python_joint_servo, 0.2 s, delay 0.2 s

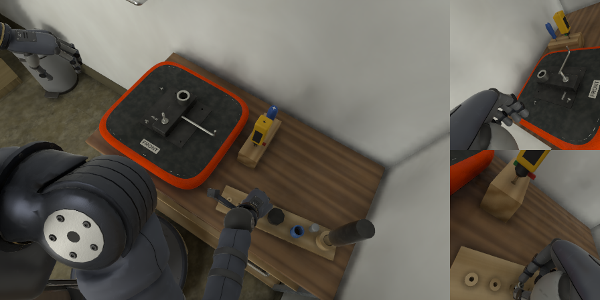R joints -46 26 16 110 8 -38 39, 254 -450 42, -1 0 -100, 87 -50 0, 0, tips 15 36 124, 16 59 125, 6 44 72, -9 40 64, -22 40 57. L joints 21 39 -23 125 60 -77 -11, 441 131 300, 6 -9 -99, -54 84 -10, 61, tips 15 -9 125, 21 -85 126, 4 -85 125, -12 -86 122, -27 -88 109. Torso joints 839. Base. Camera 22 -361 902, 43 3 -90, 19 -98 6
right.servo_j([-0.797, 0.451, 0.287, 1.929, 0.136, -0.669, 0.685])
right.gripper.move(0.000)
right.move_thumb(0.015, 0.036, 0.124)
right.move_index(0.016, 0.059, 0.125)
right.move_middle(0.006, 0.044, 0.072)
right.move_ring(-0.009, 0.040, 0.064)
right.move_little(-0.022, 0.040, 0.057)
left.servo_j([0.360, 0.684, -0.406, 2.186, 1.049, -1.348, -0.194])
left.gripper.move(0.061)
left.move_thumb(0.015, -0.009, 0.125)
left.move_index(0.021, -0.085, 0.126)
left.move_middle(0.004, -0.085, 0.125)
left.move_ring(-0.012, -0.086, 0.122)
left.move_little(-0.027, -0.088, 0.109)
torso.move(0.839)
base.move(0.000, 0.000, 0.000)

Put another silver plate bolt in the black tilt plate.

right.servo_j([-0.730, 0.397, 0.239, 2.158, 0.053, -0.943, 0.701])
right.move_thumb(0.016, 0.038, 0.123)
right.move_index(0.016, 0.057, 0.125)
right.move_ring(-0.010, 0.040, 0.063)
right.move_little(-0.021, 0.040, 0.057)
left.servo_j([0.360, 0.684, -0.407, 2.185, 1.049, -1.348, -0.194])
left.move_index(0.021, -0.086, 0.126)
